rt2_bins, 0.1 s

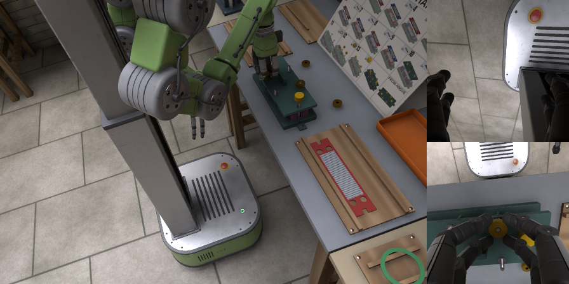R 317 -16 892, 1 -1 -100, 8 100 0, 13, tips 18 -15 147, 18 14 146, -18 14 147, -18 -14 146. L 66 215 525, -24 12 -96, -2 -99 -12, 126, tips 18 74 147, 18 -74 147, -18 -74 147, -18 74 147. Base. Camera 21 -769 1601, 7 62 -78, 94 -30 -15

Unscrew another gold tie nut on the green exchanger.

0 128 128 128 129 128 83 228 128 128 128 128 128 128 128 128 128 128 128 128 128 128 128 128 128 128 0 128 128 128 128 128 128 128 128 128 128 128 128 128 128 128
